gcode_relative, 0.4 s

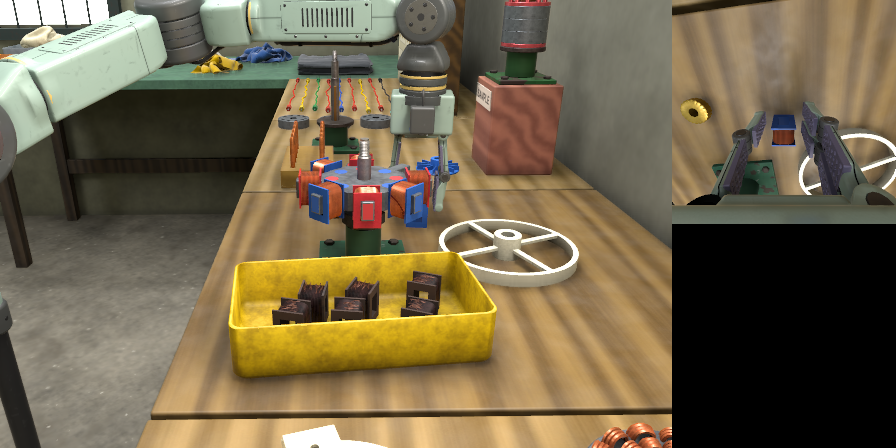R 724 278 40, 0 0 -100, 100 2 0, 46. Base. Camera 708 -534 328, -12 92 -38, 99 12 -1

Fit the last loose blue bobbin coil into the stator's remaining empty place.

G91 G1 X0.1 Y0.0 Z-9.2
